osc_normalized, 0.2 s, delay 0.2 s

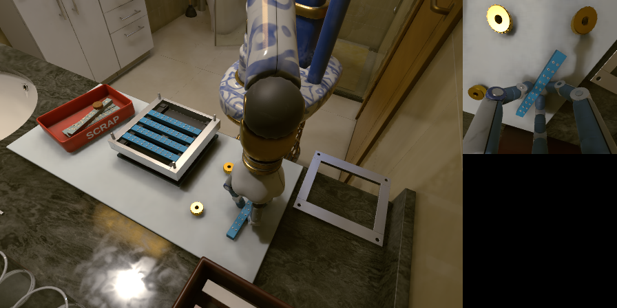R 499 301 26, 1 0 -100, -16 99 0, 21, tips 0 -22 147, 17 10 147, -12 8 147. Camera 722 414 481, -51 -39 -77, -65 76 4

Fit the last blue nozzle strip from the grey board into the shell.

[0.000, 0.000, 0.000, 0.000, 0.000, 0.000, 0.96, 0.000, 0.000, 0.000, 0.008, 0.001, 0.005, 0.000, 0.000, 0.000]
